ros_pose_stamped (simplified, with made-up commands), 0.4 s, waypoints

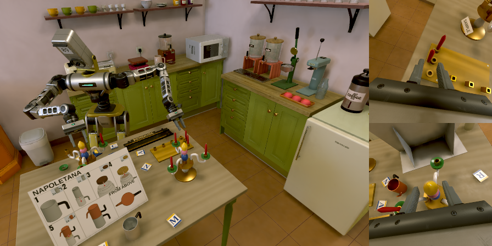R 550 87 214, 61 39 -69, 54 -84 0, 53. L 267 637 105, 53 45 -72, 64 -76 0, 30. Base. Camera 1444 684 914, -84 -2 -55, 0 100 -3
right_pose: {position: {x: 0.5500, y: 0.0873, z: 0.2138}, orientation: {x: -0.882, y: -0.258, z: -0.378, w: 0.108}}
right_gripper: {position: 0.0532}
left_pose: {position: {x: 0.2675, y: 0.6373, z: 0.1047}, orientation: {x: -0.871, y: -0.318, z: -0.352, w: 0.128}}
left_gripper: {position: 0.0305}
base: {forward: 0.0000, left: 0.0000, turn_left: 0.000}

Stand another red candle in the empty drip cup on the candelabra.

right_pose: {position: {x: 0.5101, y: 0.0272, z: 0.2438}, orientation: {x: -0.883, y: -0.258, z: -0.377, w: 0.108}}
right_gripper: {position: 0.0682}
left_pose: {position: {x: 0.2924, y: 0.6574, z: 0.0747}, orientation: {x: -0.871, y: -0.318, z: -0.353, w: 0.128}}
base: {forward: -0.0001, left: 0.0000, turn_left: 0.000}
